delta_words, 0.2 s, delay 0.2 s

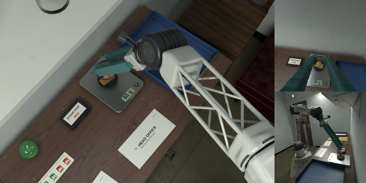R -106 1046 539, -43 84 33, 61 0 79, 33. Camera 1220, 1 93 38, 100 -1 0

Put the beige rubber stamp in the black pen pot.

R right 45 up 64 near 34 tipaway 0 open 56
